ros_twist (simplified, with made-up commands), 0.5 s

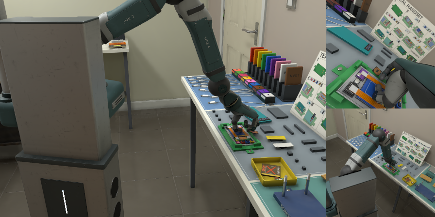R 291 -512 14, 8 2 -100, 28 -96 0, 7, tips 17 31 107, 18 61 108, 6 44 66. Base. Camera -829 -454 573, 90 21 -38, 21 -98 -3

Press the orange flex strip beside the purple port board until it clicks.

twist: {linear: {x: 0.000, y: 0.000, z: 0.009}, angular: {x: 0.00, y: 0.00, z: 0.00}}
gripper: {position: 0.006}
thumb: {thumb_x: 0.000, thumb_y: 0.002, thumb_z: 0.000}
index: {index_x: 0.000, index_y: 0.000, index_z: 0.000}
middle: {middle_x: 0.000, middle_y: 0.000, middle_z: 0.011}
cmd_vel: {linear: {x: 0.000, y: 0.000}, angular: {z: 0.000}}
